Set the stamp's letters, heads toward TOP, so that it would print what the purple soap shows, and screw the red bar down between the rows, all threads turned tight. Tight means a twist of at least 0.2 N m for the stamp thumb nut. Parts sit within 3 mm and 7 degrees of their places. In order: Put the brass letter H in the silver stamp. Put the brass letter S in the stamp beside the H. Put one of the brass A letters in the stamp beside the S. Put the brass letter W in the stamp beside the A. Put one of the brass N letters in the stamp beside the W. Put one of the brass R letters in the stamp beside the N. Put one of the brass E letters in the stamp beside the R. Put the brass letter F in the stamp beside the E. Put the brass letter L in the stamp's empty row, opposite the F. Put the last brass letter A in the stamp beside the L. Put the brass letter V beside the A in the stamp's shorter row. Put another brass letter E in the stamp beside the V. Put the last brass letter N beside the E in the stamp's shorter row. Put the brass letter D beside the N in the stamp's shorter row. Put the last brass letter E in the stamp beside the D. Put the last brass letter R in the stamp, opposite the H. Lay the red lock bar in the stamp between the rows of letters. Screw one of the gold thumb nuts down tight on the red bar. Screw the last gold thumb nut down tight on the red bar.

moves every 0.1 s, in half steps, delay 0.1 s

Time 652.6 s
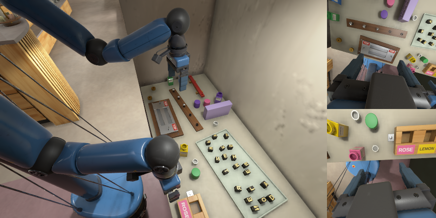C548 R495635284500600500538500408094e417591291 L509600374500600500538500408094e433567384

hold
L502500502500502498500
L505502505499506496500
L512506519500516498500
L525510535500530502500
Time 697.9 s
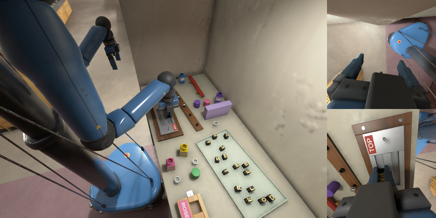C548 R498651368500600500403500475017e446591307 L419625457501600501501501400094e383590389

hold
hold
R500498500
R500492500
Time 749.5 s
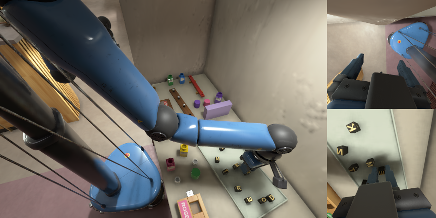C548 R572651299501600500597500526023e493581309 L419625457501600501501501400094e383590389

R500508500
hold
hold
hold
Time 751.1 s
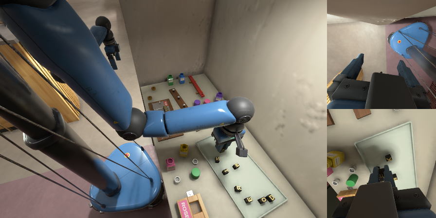C548 R547641320500600499597500526017e470589314 L419625457501600501501501400094e383590389

R403502581
R403502581
R403502581
R403500581
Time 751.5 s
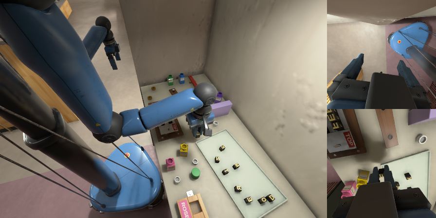C548 R526641338500600499597500526017e452591314 L419625457501600501501501400094e383590389

R403500581
R404502583
R406502583
R407502578
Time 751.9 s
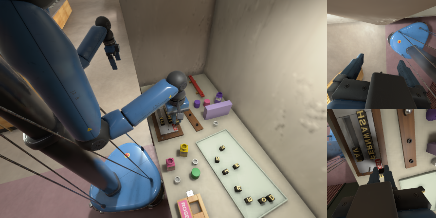C548 R505641356501600499597500526017e443591307 L419625457501600501501501400094e383590389

R418502569
R435504557
R458516538
R480528519
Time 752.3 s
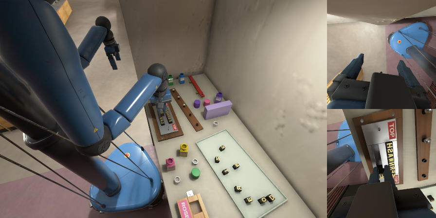C548 R489642369500600499597500526017e444590303 L419625457501600501501501400094e383590389

R493530509
R499522504500502500500
R500510500
R500502500
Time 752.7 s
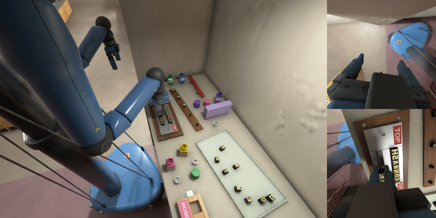C548 R487648371500600500597500525017e445590303 L419625457501600501501501400094e383590389

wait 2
R502500498
R501502494
R501506494
R499508496
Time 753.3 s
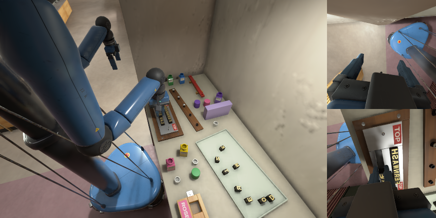C548 R487648370500600500597500525017e445590303 L419625457501600501501501400094e383590389

R500508498
R500508498
R500508498
R500508498
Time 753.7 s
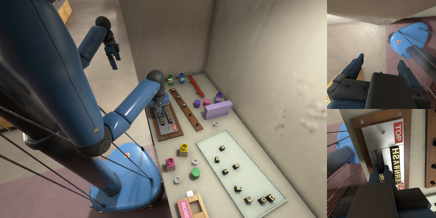C548 R487650370500600500597500525017e445590302 L419625457501600501501501400094e383590389

hold
hold
R502502498500500500510
R502502498500500500506
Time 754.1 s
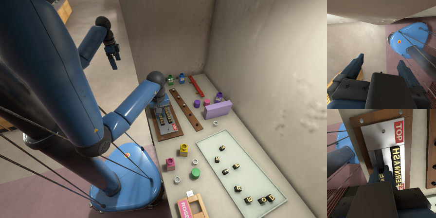C548 R487651370500600500597500525017e444590302 L419625457501600501501501400094e383590389

R500502500
hold
hold
hold
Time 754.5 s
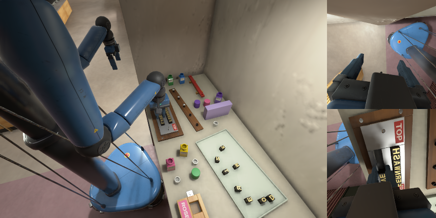C548 R487651370500600500597500525023e444590302 L419625457501600501501501400094e383590389

R500498500
R500490500
R500482498
R502472498500502500500
R507466493500508500500
